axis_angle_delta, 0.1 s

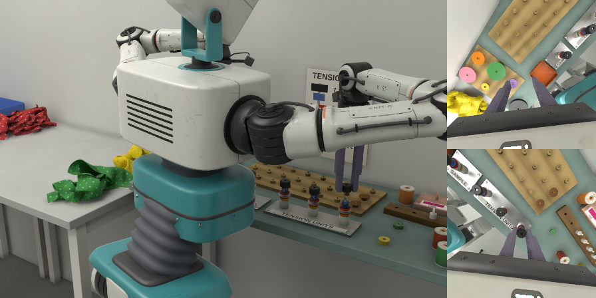R 341 -198 104, 0 0 -100, 79 -61 0, 25. L 299 216 152, 0 -1 -100, -46 -89 1, 60. Base. Camera -616 -873 585, 62 72 -33, 76 -65 0

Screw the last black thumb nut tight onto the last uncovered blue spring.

right position: -0.3 -0.3 -0.8; rotation: -0.81 0.58 -0.05 0.1; gripper: 1.4
left position: 0.0 0.0 0.0
base: 0.0 0.0 0.0
